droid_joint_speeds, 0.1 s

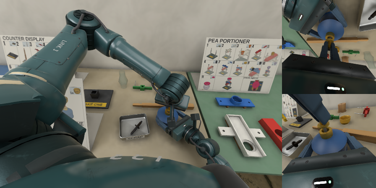R joints 19 16 -52 96 -118 23 -38, 437 113 34, 40 88 -24, 91 -41 0, 96. L joints 99 32 -113 122 -119 77 107, 435 109 108, 43 8 -90, -18 98 0, 10. Torso joints 383. Base. Head 32 46. Camera 98 43 513, 59 37 -72, 53 -84 0

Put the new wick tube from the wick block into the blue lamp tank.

[0.00, 0.00, 0.00, 0.00, 0.00, 0.00, 0.00, 0.24, -0.08, -0.02, -0.04, -0.03, -0.10, -0.03, 0.03, 1.00, 0.000, 0.000, 0.000, 0.00, 0.00, 0.00]
